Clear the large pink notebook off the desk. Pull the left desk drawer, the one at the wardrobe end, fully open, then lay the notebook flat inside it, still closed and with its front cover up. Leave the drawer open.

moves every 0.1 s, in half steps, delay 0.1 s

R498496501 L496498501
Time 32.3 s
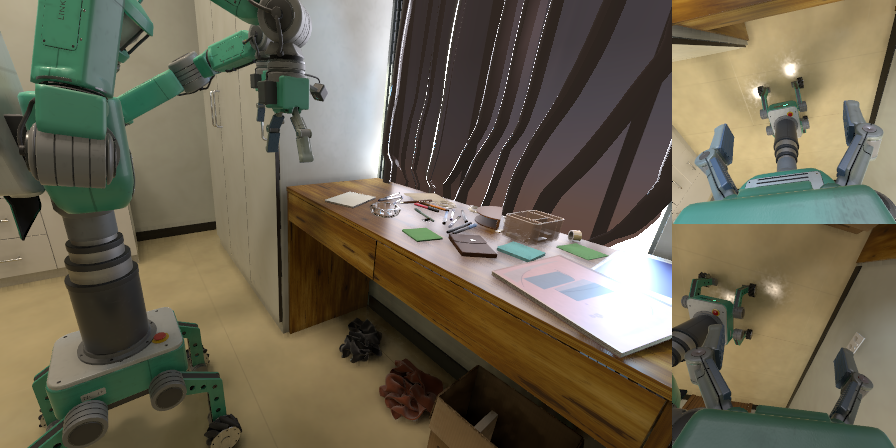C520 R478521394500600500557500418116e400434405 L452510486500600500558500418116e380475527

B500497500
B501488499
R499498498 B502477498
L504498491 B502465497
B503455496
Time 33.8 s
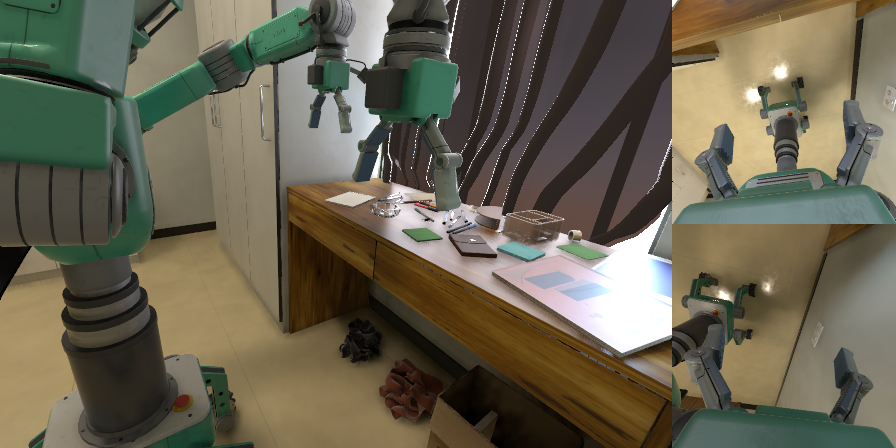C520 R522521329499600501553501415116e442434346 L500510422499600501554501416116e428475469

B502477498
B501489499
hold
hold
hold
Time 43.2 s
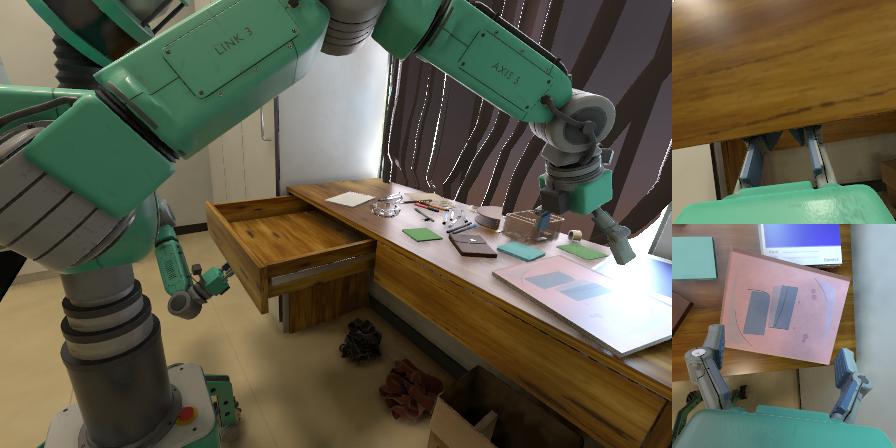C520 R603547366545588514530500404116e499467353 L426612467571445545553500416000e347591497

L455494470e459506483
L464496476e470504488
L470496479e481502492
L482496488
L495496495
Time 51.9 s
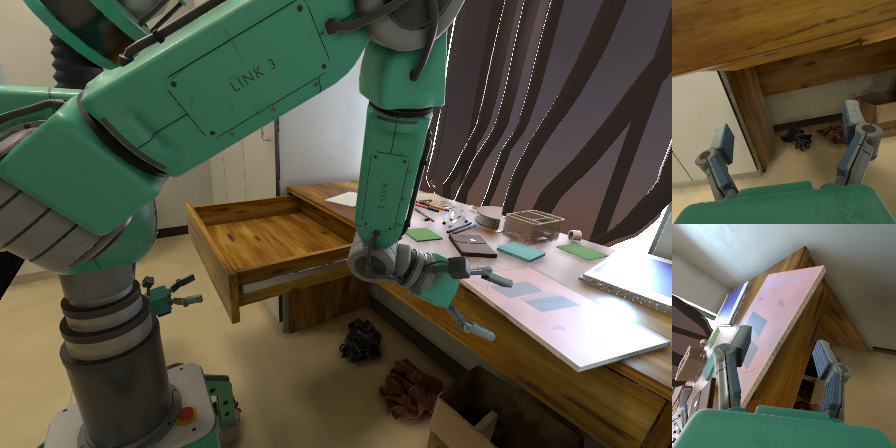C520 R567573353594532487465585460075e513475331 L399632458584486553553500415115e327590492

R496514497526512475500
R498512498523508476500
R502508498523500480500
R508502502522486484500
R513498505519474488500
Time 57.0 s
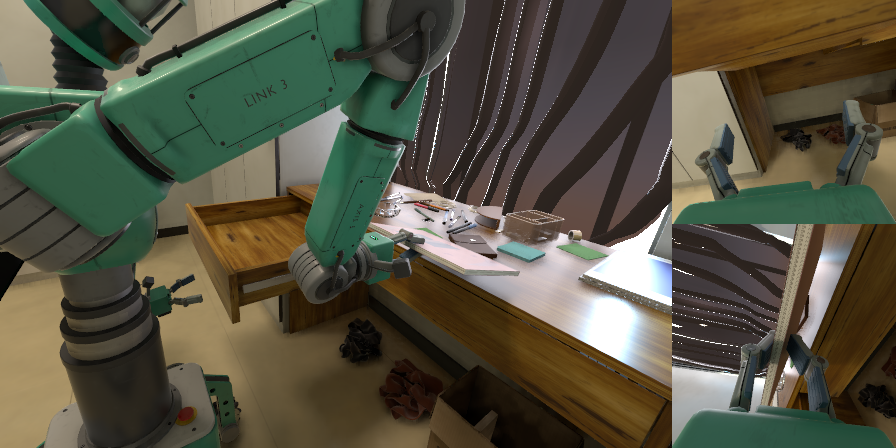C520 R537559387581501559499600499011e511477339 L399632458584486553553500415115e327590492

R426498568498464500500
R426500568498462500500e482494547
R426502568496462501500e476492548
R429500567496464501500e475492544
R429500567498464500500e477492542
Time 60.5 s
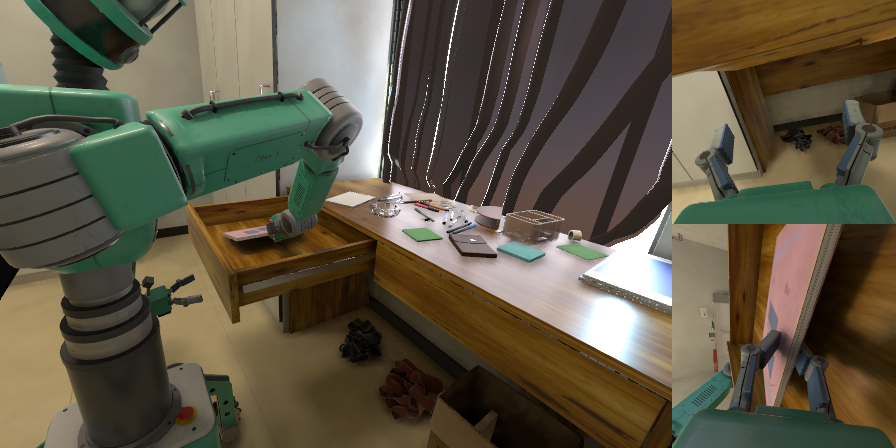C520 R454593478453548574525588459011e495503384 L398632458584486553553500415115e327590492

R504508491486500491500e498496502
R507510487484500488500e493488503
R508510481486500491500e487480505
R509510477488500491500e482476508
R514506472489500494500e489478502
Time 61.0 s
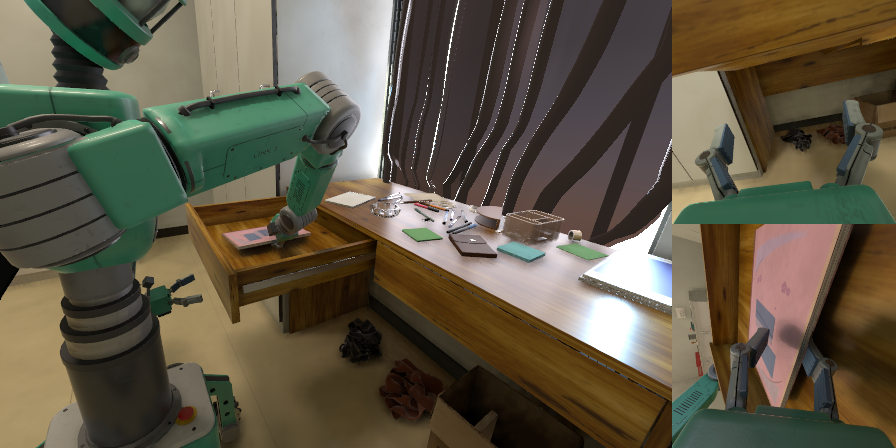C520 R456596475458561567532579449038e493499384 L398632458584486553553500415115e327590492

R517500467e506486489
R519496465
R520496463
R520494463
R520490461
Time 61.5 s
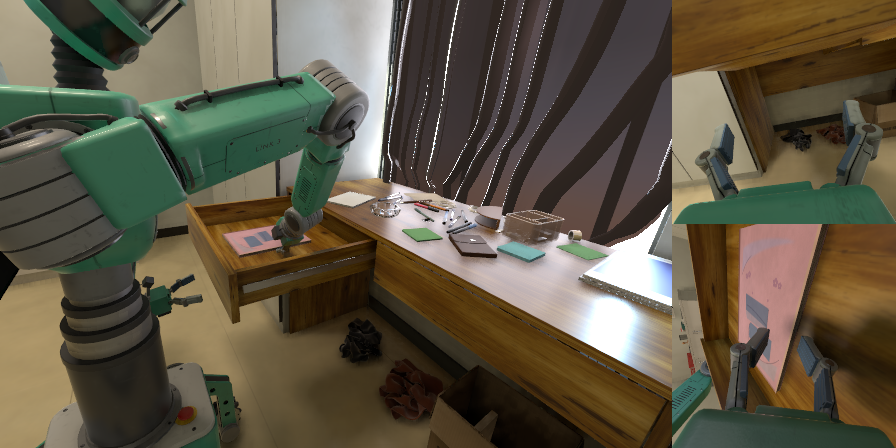C520 R462596466458563566533578447038e498496378 L398632458584486553553500415115e327590492

R517488467
hold
hold
hold
hold
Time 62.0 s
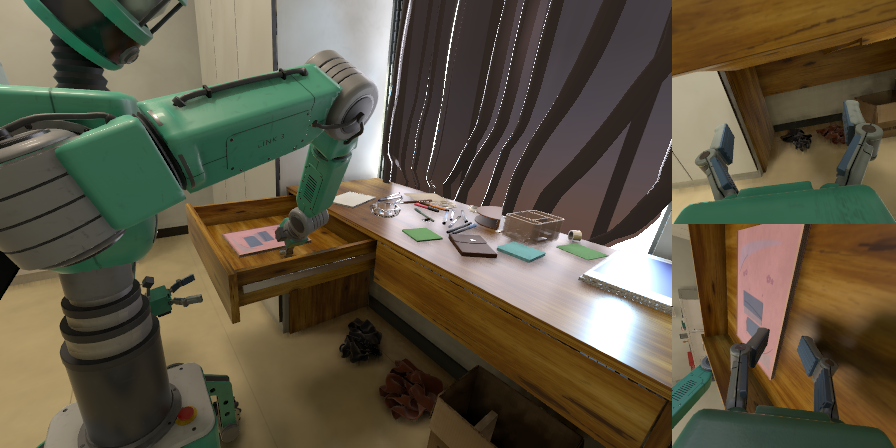C520 R464595462458563565533578446038e499494376 L398632458584486553553500415115e327590492

hold
R501498496
hold
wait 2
R506464481500500500540
R513430466500500500540
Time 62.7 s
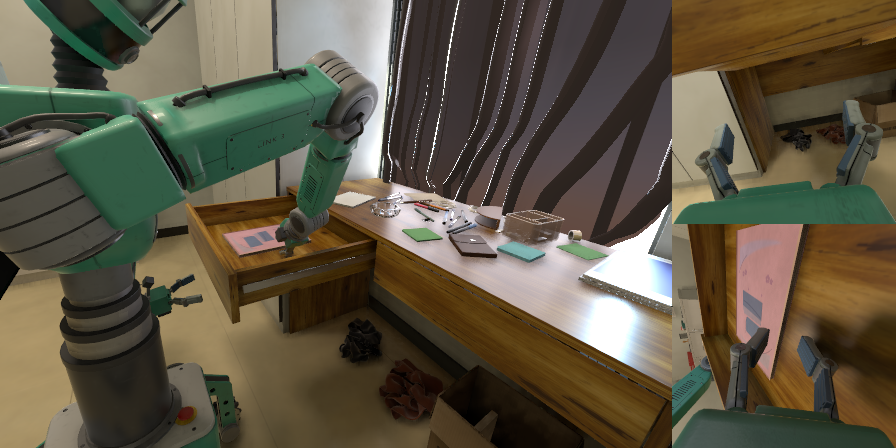C520 R464595461458563565533578446038e500492374 L398632458584486553553500415115e327590492

R514416460500500500540e494424458
R514418460500500500540e488424459
R516418461500500500540e477422463
R514418462500500500538
R514420462
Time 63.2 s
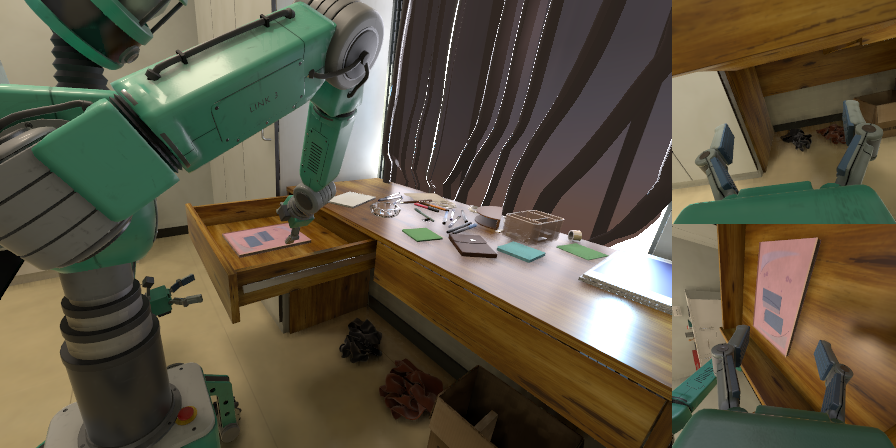C520 R469573451459563566533578446078e496470362 L399632458584486553553500415115e327590492

R514426464
R509452475
hold
hold
hold
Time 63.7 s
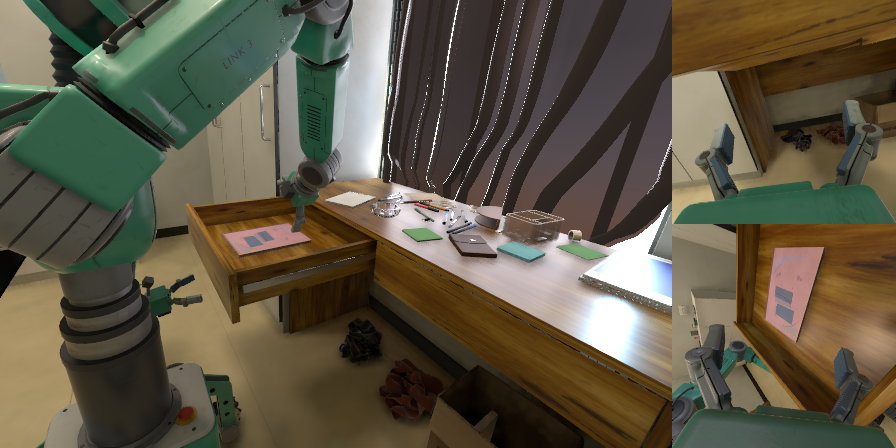C520 R471561446459563566533578446116e490460357 L398632458584486553553500415115e327590492

hold
hold
hold
hold
hold
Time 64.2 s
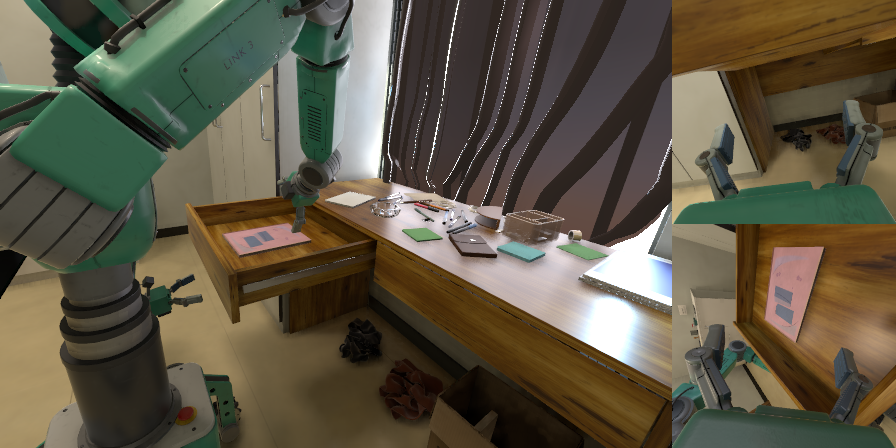C520 R471561446459563566533578446116e490460357 L398632458584486553553500415115e327589492

hold
hold
hold
hold
hold
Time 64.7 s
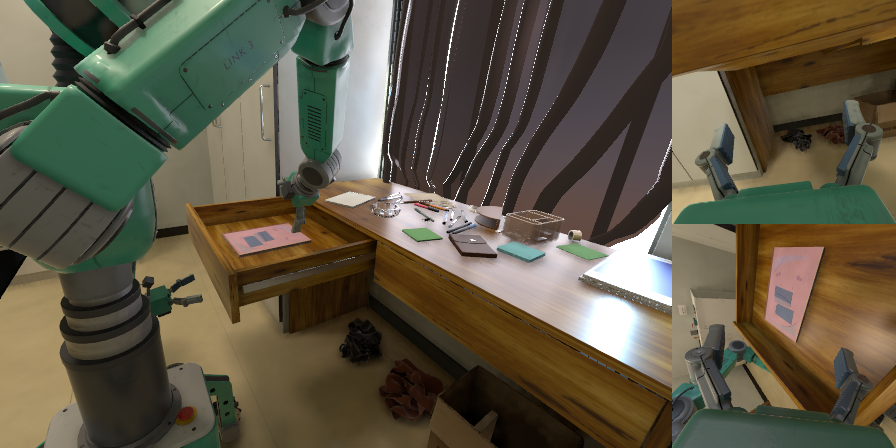C520 R471561446459563566533578446116e490460357 L398632458584486553553500415115e327589492

done
